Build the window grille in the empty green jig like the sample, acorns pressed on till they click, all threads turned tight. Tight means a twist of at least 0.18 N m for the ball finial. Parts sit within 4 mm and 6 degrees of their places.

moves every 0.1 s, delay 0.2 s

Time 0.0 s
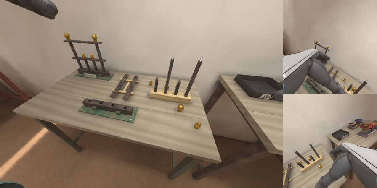C542 R563524282448562559584524549096t515488623i521606624m504606625e627522224 L462498303568552552560500420096t515512623i521394624m504394625e380500239 E521542

hold
R500498500 L500498500
R500494499e499497501 L499494499e500494495
R499488498e498493500 L499489498e500487491
R499483498501500500500e497488498 L499483497501500500500e500479489
R499479499e496484497 L500479498e500474489
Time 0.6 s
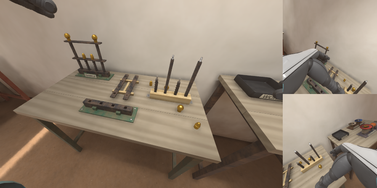C542 R563524282448562559584524549096t515488623i521606624m504606625e627523225 L463498304568552552560500420096t515512623i521394624m504394625e380499238 E521542

R500475499e496482497 L500475499e501471489
R500473499e495480498 L500473500e502471490
R500476500e496481498 L500476500e501473491
R500479500e496483497 L500479500e500474492
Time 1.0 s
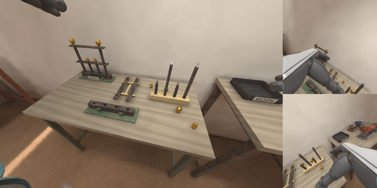C542 R564522286448561559584524549096t515488623i521606624m504606625e627525229 L464497308568551552560501420096t515512623i521394624m504394625e383497238 E521542

R500479500e497483496 L500479500e500474493
R500480500e497483495 L499479500e500475493
R500481500e497483495 L500481500e500475494
R500480500e497483496 L500480500e500474494
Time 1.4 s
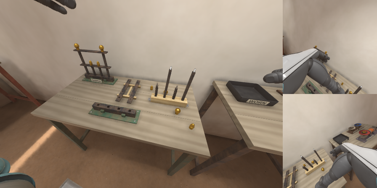C542 R566522291448561559584524549096t515488623i521606624m504606625e627526231 L466497312568551552560501420096t515512623i521394624m504394625e385495239 E521542

R500480500e497482495 L500480500e500474494
R500479500e497482496 L500479500e501474494
R500480501e497483496 L500480500e501475495
R500481501e497483497 L500481500e500475495
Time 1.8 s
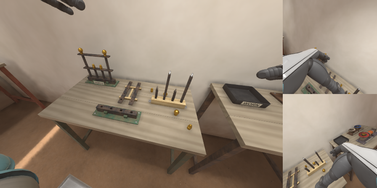C542 R567523295448561559584524549096t515488623i521606624m504606625e627528233 L467497316568551552560501420096t515512623i521394624m504394625e386493241 E521542

R500480500e497483496 L500480501e501474496
R500479500e497482497 L500479501e501474496
R500479500e497482497 L500479500e501474496
R501479501e497482497 L501479500e501474496
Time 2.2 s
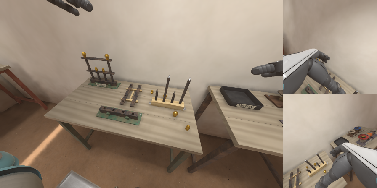C542 R569523299448561559584524549096t515488623i521606624m504606625e627530236 L469498320568551552560501420096t515512623i521394624m504394625e388491243 E521542

R501480501e497483497 L500480501e501474496
R500480500e497483498 L500480501e501474497
R500479501e496482499 L500479501e501474497
R500480501e496483499 L501480501e501474498
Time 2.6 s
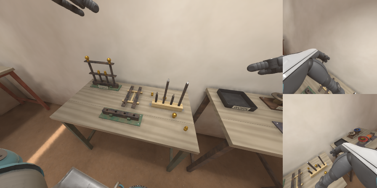C542 R570524302448561559584524549096t515488623i521606624m504606625e627531238 L470498324568551552560501420096t515512623i521394624m504394625e390489245 E521542

R500483501e497486499 L501483501e501475498
R501488501e497489499 L501487501499500500500e500478499
R501493501499500500500e498495501 L500493501e500486500
Re498500503 L500497501
